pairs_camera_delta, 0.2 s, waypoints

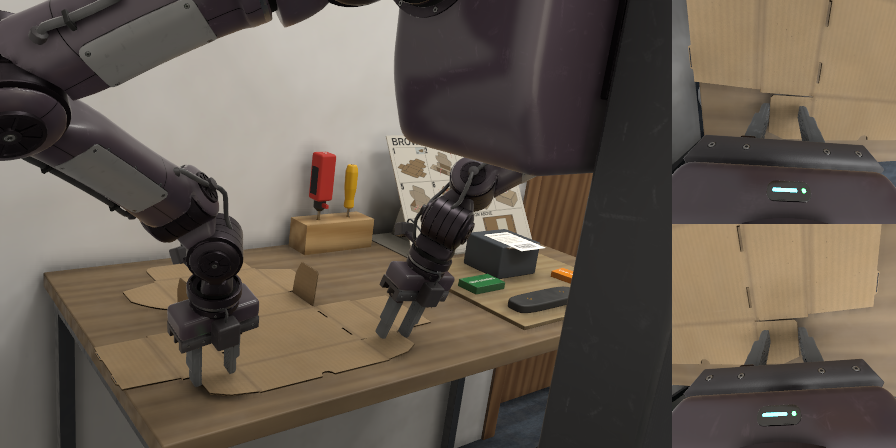R 97 175 1117, -36 85 37, 80 7 60, 40. L -171 202 931, -11 83 54, 82 -23 52, 41. Base. Camera 487, 10 -96 -27

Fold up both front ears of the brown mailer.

R: position x=-1 y=-16 z=-8 rotation rx=-4.8 ry=-2.7 rz=+6.8 grip=-1 | L: position x=+6 y=-17 z=-3 rotation rx=+5.3 ry=+2.5 rz=-6.8 grip=-1
